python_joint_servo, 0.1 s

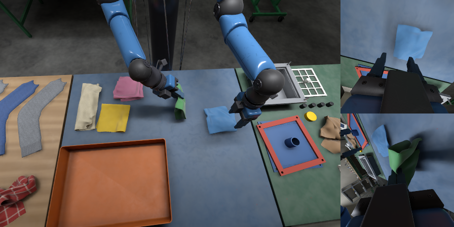R joints -24 1 85 42 -70 15, 410 85 123, 0 69 -72, 0 -72 -69, 6. L joints 13 10 87 1 -90 -95, 512 312 132, 11 1 -99, -99 -13 -11, 60. Torso joints 841. Base. Camera 738 10 704, -39 5 -92, 0 100 6
right.servo_j([-0.419, 0.024, 1.478, 0.734, -1.230, 0.266])
right.gripper.move(0.006)
left.servo_j([0.224, 0.173, 1.514, 0.010, -1.578, -1.662])
left.gripper.move(0.060)
torso.move(0.841)
base.move(0.000, 0.000, 0.000)

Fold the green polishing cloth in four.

right.servo_j([-0.413, 0.013, 1.499, 0.732, -1.242, 0.269])
right.gripper.move(0.000)
